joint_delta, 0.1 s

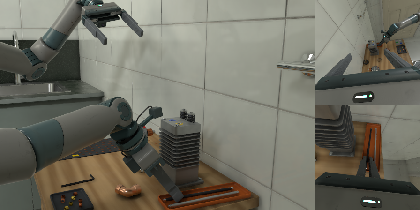R joints 64 -11 -77 65 -144 66 41, 705 273 21, 48 34 -81, 57 -82 0, 11. L joints -19 70 67 108 109 -86 147, 459 575 397, 72 -44 -54, -61 -77 -17, 128. Torso joints 667. Camera 853 -468 403, -25 95 -21, 97 26 0

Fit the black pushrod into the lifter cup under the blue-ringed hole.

R500500500501500502501489
